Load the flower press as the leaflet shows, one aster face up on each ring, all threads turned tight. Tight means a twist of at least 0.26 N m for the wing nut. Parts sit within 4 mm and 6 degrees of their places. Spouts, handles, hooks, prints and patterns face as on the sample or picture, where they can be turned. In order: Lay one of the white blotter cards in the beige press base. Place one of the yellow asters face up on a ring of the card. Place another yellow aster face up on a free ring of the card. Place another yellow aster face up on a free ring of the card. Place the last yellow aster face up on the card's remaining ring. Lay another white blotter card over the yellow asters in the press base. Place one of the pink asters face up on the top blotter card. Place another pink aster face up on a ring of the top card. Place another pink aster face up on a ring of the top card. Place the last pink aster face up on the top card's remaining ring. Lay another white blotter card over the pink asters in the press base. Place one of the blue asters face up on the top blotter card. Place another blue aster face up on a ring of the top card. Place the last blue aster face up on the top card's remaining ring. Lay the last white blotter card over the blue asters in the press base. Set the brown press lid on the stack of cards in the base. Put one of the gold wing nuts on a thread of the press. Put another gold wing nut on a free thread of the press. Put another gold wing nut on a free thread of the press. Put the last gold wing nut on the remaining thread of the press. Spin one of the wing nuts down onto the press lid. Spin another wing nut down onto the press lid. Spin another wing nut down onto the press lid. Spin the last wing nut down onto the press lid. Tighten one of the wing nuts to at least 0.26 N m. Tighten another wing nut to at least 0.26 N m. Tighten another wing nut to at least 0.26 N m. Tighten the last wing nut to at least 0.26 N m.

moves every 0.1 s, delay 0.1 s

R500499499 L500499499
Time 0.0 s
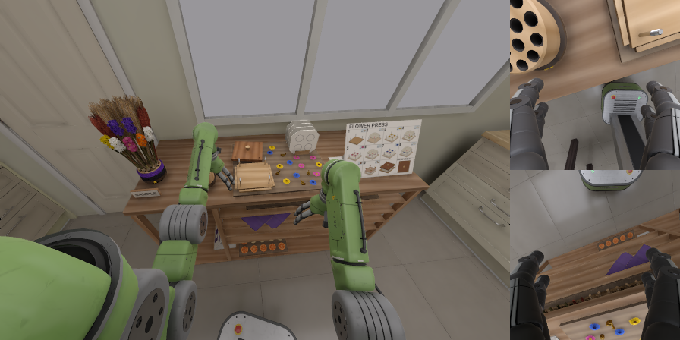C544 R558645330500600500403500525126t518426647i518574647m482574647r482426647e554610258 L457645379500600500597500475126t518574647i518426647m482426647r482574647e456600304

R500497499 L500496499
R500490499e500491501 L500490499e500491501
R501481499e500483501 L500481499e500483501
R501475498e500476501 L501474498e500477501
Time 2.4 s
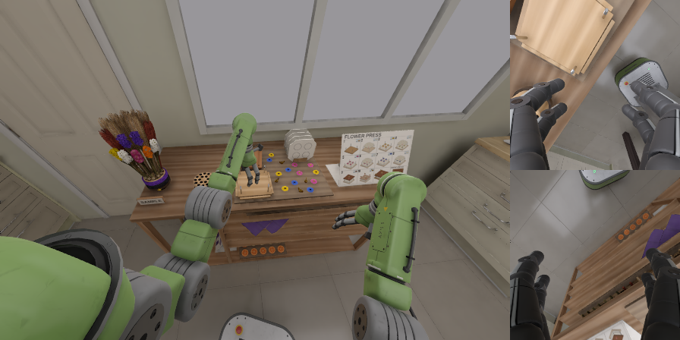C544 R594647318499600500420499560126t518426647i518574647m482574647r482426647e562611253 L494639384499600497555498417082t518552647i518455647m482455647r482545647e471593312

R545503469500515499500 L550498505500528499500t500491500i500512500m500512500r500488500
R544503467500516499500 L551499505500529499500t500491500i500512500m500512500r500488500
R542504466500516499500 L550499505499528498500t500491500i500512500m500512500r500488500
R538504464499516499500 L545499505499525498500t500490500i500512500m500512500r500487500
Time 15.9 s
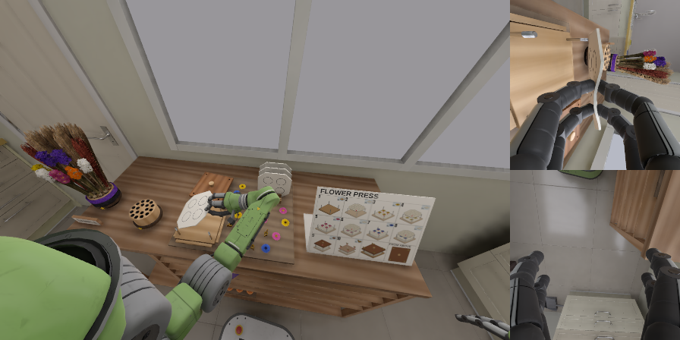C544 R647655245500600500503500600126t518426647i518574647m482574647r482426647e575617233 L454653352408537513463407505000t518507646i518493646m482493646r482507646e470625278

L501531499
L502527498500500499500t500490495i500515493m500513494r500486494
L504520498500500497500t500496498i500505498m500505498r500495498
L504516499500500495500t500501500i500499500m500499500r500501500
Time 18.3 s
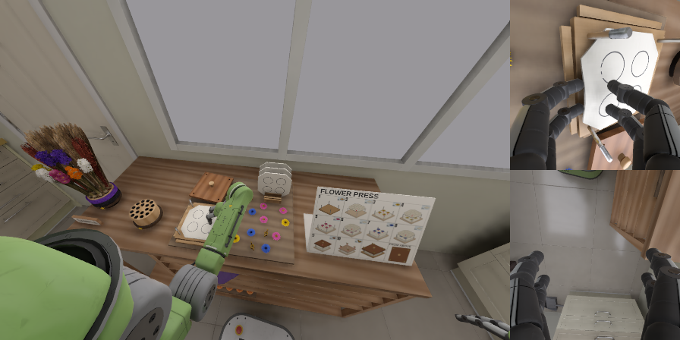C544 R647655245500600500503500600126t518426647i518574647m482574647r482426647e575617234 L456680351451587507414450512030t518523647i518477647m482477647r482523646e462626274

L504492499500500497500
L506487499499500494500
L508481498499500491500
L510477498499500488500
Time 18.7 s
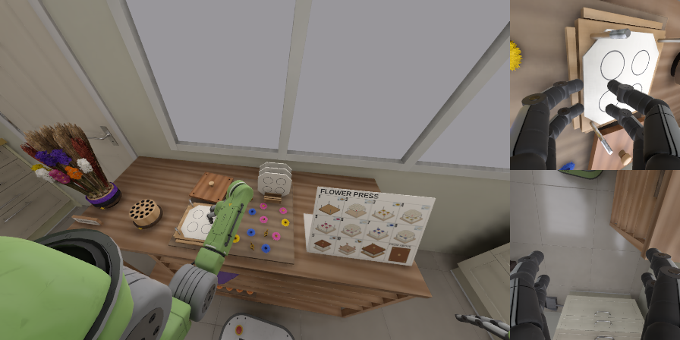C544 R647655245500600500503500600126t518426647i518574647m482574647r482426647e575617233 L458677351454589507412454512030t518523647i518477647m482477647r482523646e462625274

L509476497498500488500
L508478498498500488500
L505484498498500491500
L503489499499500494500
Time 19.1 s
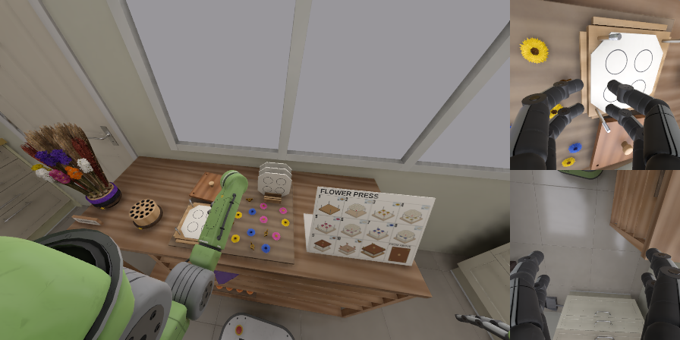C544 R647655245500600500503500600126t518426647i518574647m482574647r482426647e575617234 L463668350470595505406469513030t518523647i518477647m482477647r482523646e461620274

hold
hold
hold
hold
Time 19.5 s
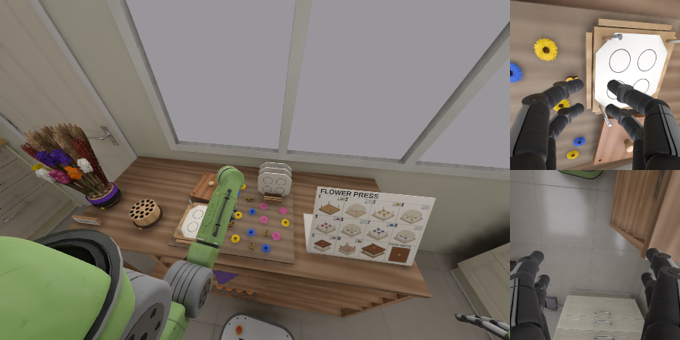C544 R647655245500600500503500600126t518426647i518574647m482574647r482426647e575617234 L464665350475597504404474513030t518523647i518477647m482477647r482523646e461618274

L499500499500497499500t500495500i500506500m500505500r500495500
L499502499501492498500
L499504500502484496500t500495500i500506500m500505500
L500506499504477495500t500499499i500502499m500502499
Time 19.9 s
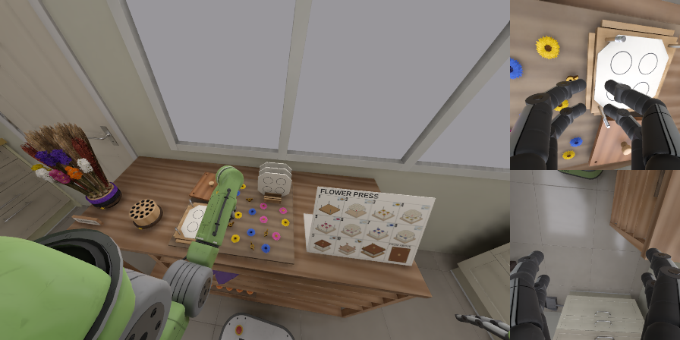C544 R647655245500600500503500600126t518426647i518574647m482574647r482426647e575617234 L464666350476597503403476506021t518519647i518482647m482481647r482519646e461618274

L500507499505470493500t500495498i500508497m500507498r500493498e498501501
L499509499505466492500t500498500i500501500m500502500r500498500e497505500
L499509499504464492500t500497500i500505499m500504499r500496499e497503500
L499509499504463492500t500493498i500510496m500510496r500490496e496499499
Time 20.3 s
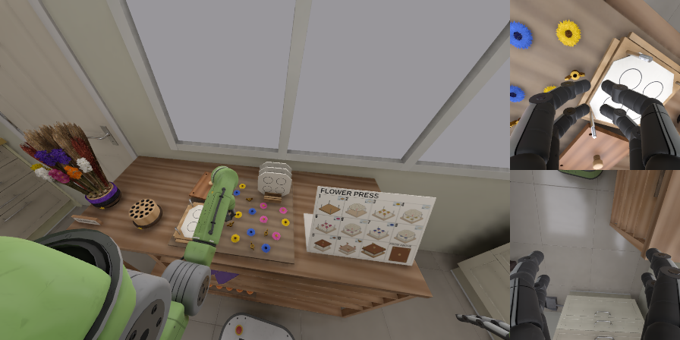C544 R647654245500600500503500600126t518426647i518574647m482574647r482426647e575616234 L465669350485599501408486462013t518515646i518486646m482485646r482515646e460617275

L500509499503463492500t500501501i500498501m500499501r500501501e497501499
L500510498502463493500e497504500
L500510499500464493500e497502500
L499509499500464493500e497499500
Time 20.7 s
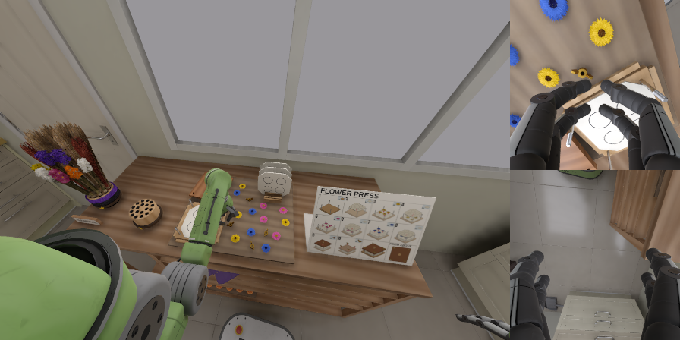C544 R647654245500600500503500600126t518426647i518574647m482574647r482426647e575616234 L465673350496600499439496421013t518515647i518486646m482486646r482514646e458618274

L499508499500467493500e497499498
L499507498500472494500m500499500
L500505499500481496500
L500502499500488497500
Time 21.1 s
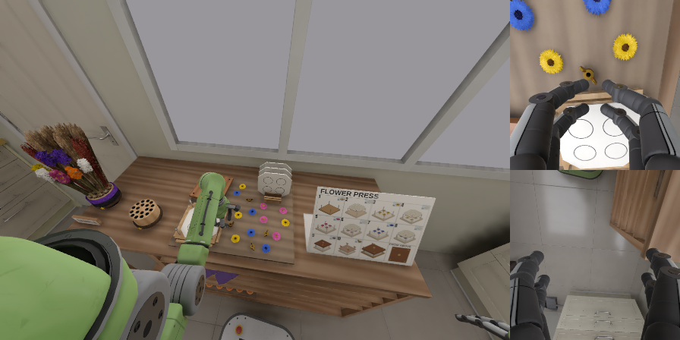C544 R647655245500600500503500600126t518426647i518574647m482574647r482426647e575617233 L466677349506600498479500402016t518516647i518484647m482484647r482516647e457619274

L499501499500494499500
L499500499
hold
hold
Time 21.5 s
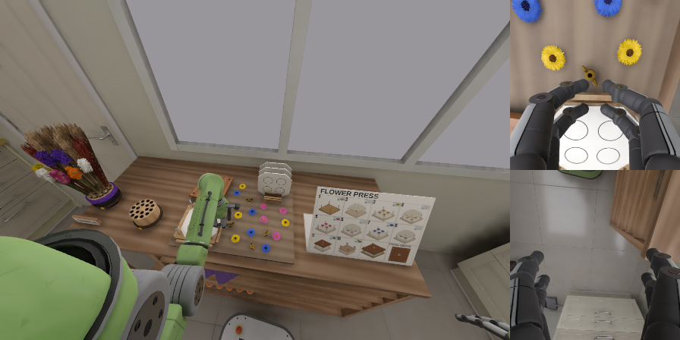C544 R647655245500600500503500600126t518426647i518574647m482574647r482426647e575617234 L466678350507600499487500401016t518516647i518484647m482484647r482516647e457618273

L499501499
L499502499
L499504499
L499506500
L500507500
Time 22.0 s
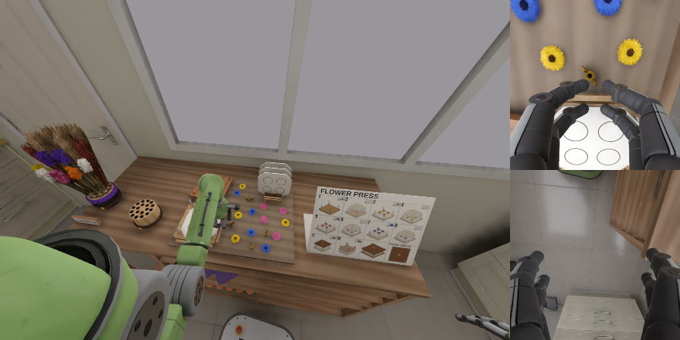C544 R647655245500600500503500600126t518426647i518574647m482574647r482426647e575617234 L466678349507600499486500401016t518516647i518484647m482484647r482516647e457619273

L500507499
L499505499
L499503499500501500500
L498501499
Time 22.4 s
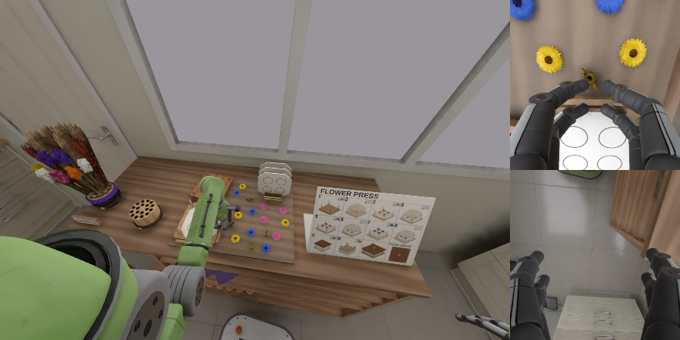C544 R647655245500600500503500600126t518426647i518574647m482574647r482426647e575617233 L466681349507600499486500401016t518516647i518484647m482484647r482516647e457620273

hold
L497500500
L496500500
L495500500
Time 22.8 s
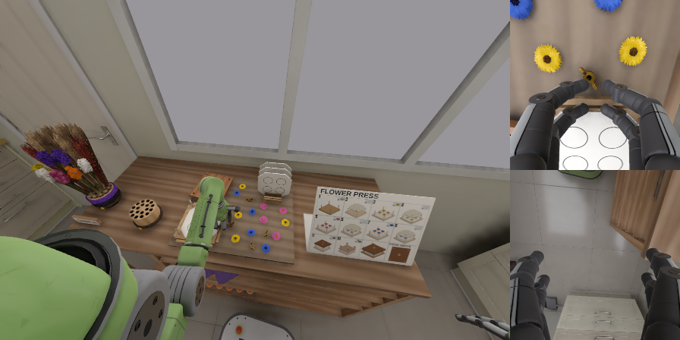C544 R647655245500600500503500600126t518426647i518574647m482574647r482426647e575617234 L465682350507600499486500401016t518516647i518484647m482484647r482516647e457620274

L495500499
L496499500
L497499499
L499499499
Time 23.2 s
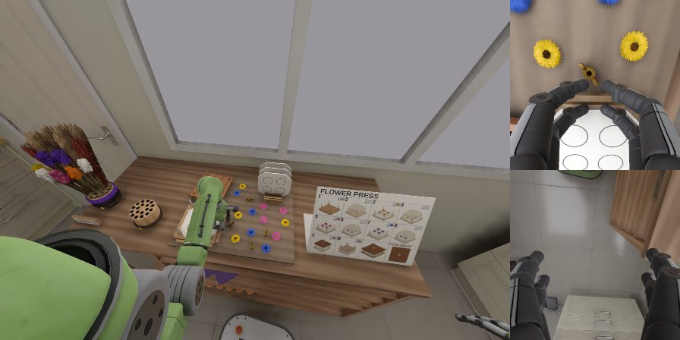C544 R647655245500600500503500600126t518426647i518574647m482574647r482426647e575617234 L464682350507600498486500401016t518516647i518484647m482484647r482516647e457620274

L500498499500501500500
L501495499501505501500
L501493499501511502500
L501491499500518503500
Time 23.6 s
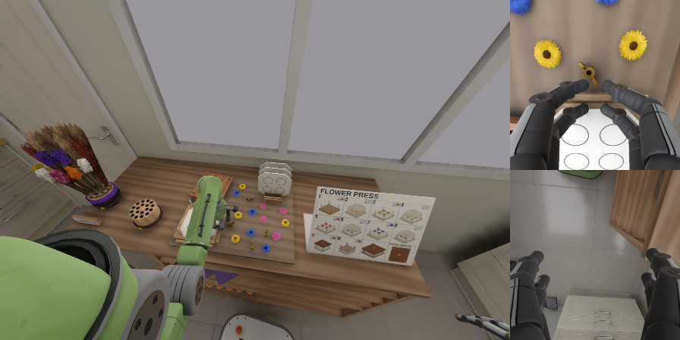C544 R647655245500600500503500600126t518426647i518574647m482574647r482426647e575617233 L464681350506600499483500401016t518516647i518484647m482484647r482516647e457620273

L501490500500525505500
L500489500501531506500
L499489499501535507500
L498489499500536507500
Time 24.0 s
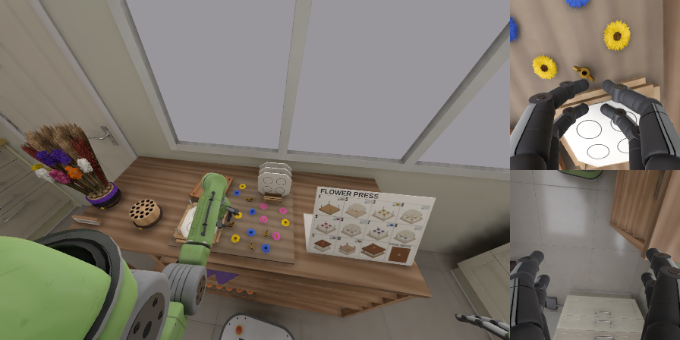C544 R647655245500600500503500600126t518426647i518574647m482574647r482426647e575617234 L464677350499600499451498413016t518516647i518484647m482484647r482516647e458620274

L498489499498535507500
L499488499497535507500
L500487499497535507500
L500487500496535508500e504503503
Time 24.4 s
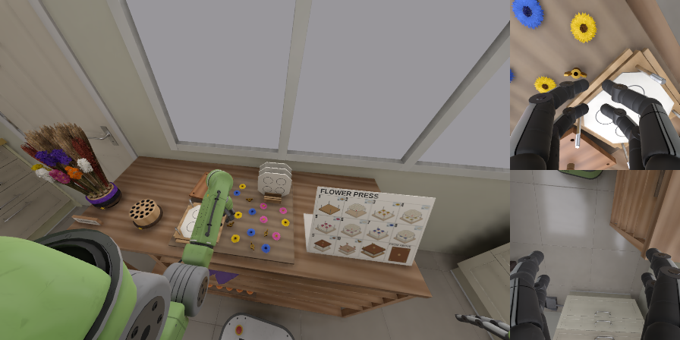C544 R647655245500600500503500600126t518426647i518574647m482574647r482426647e575617234 L464672350489599500415490448016t518516647i518484647m482484647r482516647e459620274

Re500500500 L500487500495535508500e504504504
L500489499495531507500
L500490499496526506500
L499493499497518504500
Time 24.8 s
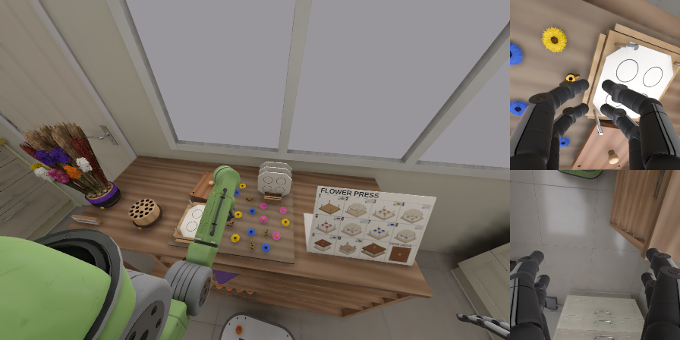C544 R647654245500600500503500600126t518426647i518574647m482574647r482426647e575616233 L464666350478598502402479494016t518516647i518484647m482484647r482516647e460620275

L499496499498511503500
L499498499499505501500
hold
hold
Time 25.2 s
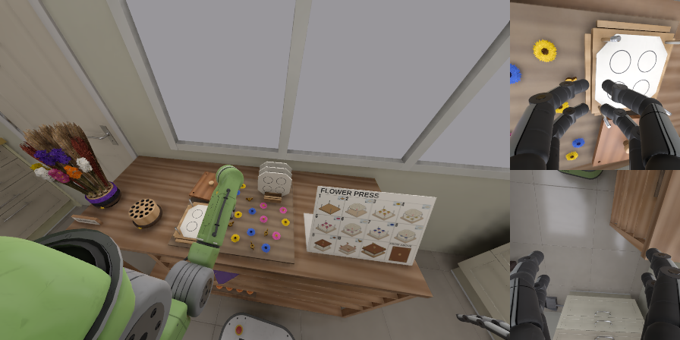C544 R647654245500600500503500600126t518426647i518574647m482574647r482426647e575616234 L464664350475597503404474514016t518516647i518484647m482484647r482516647e461621275

L499500499500500500500
L499500499i500499500
Lt500508503i500491503m500492503r500508503
Lt500526505i500473505m500474505r500527505
Lt500543503i500457503m500459503r500544503
Lt500545498i500455498m500451497r500545498
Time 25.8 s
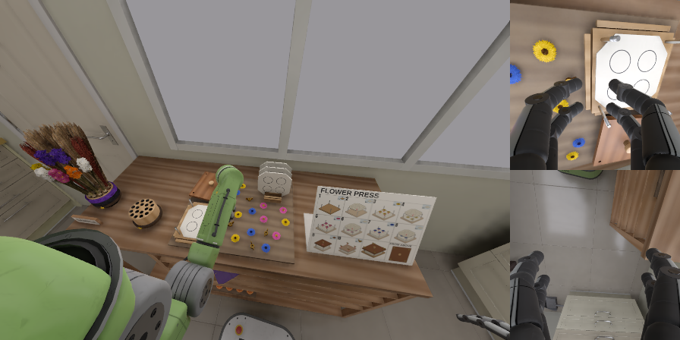C544 R647654245500600500503500600126t518426647i518574647m482574647r482426647e575616234 L464664350475597503404474514047t518532651i518469651m482469651r482531651e461621275

Lt500533495i500466495m500464495r500534495
Li500480495r500520495
hold
Lt500503499
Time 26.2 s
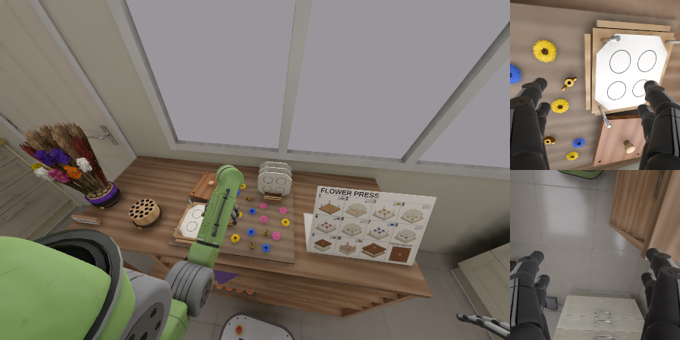C544 R647654245500600500503500600126t518426647i518574647m482574647r482426647e575616234 L464664350475597503404474514126t518572647i518428647m482428647r482572647e461621275

hold
L499500499t500495500i500502500m500502500r500497500
L501502497500501499500t500487500i500508500m500508500r500492500
L504506494500501497500i500512500m500511500r500488500
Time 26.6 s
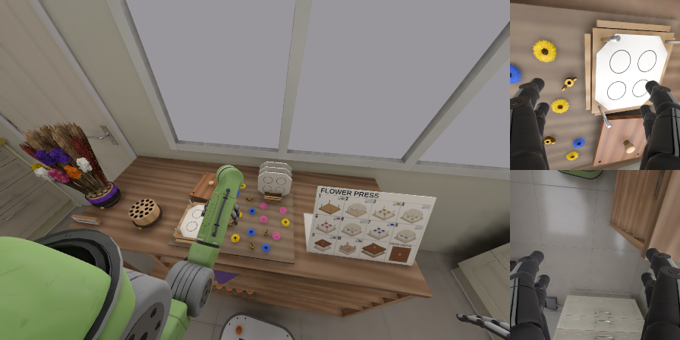C544 R647654245500600500503500600126t518426647i518574647m482574647r482426647e575616234 L464665350475597503404475514126t518571647i518428647m482428647r482572647e461621275

L509512488499502495500t500491499i500511499m500510499r500489499
L514518483498504492500t500494499i500510499m500510499r500489499
L519523478498505490500t500495500i500511500m500511500r500489500
L521526476498505488500t500495500i500512500m500512500r500488500
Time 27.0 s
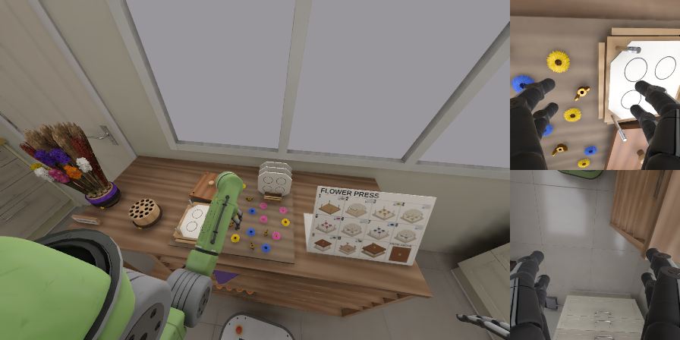C544 R647654245500600500503500600126t518426647i518574647m482574647r482426647e575616233 L469671345483599503403483519100t518558646i518442646m482442647r482557646e460623271

L519525477498505489500t500495500i500513500m500512500r500487499
L516522481498505490500t500493500i500512495m500512496r500488495
L512515486499503493500t500492500i500512490m500512491r500487489
L507509492499502496500t500492500i500513485m500513486r500487486
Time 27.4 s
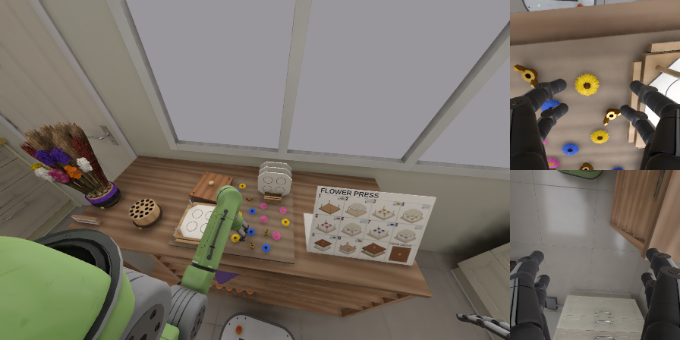C544 R647654245500600500503500600126t518426647i518574647m482574647r482426647e575616234 L477680336497600501403497526077t518551647i518458644m482457645r482542644e458627263

L503504496t500491496i500511488m500511487r500489489
L500501498t500491492i500511493m500510492r500490494
L499499499500500499500t500491489i500508498m500509497r500492498
Lt500488487i500505499m500504499r500496499
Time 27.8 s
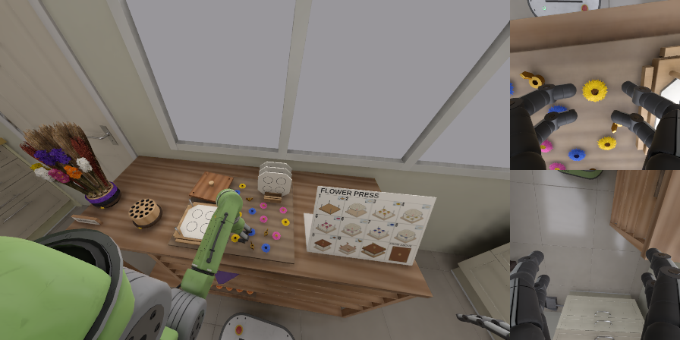C544 R647654245500600500503500600126t518426647i518574647m482574647r482426647e575616234 L478682334499600500404500527051t518539641i518472631m482471631r482528631e458627261

Lt500490492i500503500m500504500r500497500
Lt500492495
Lt500494499r500499500
Lt500504503i500504499m500504499r500496499
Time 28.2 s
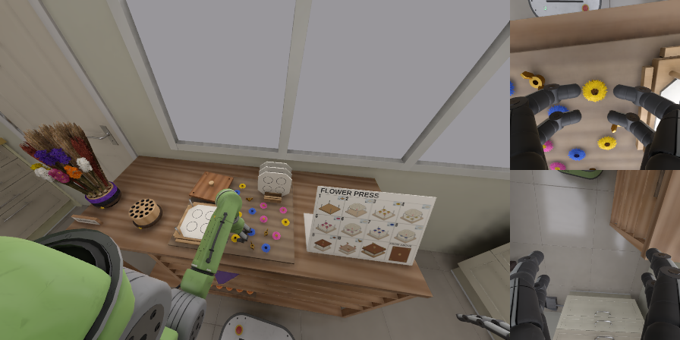C544 R647654245500600500503500600126t518426647i518574647m482574647r482426647e575616234 L478682335500600500404500527036t518528631i518476630m482476631r482524631e458627261

L499500499t500497500i500501500m500501500r500499500
L499502499r500501500
L499504499m500499500r500502500
L499505500i500499500m500499500r500501500
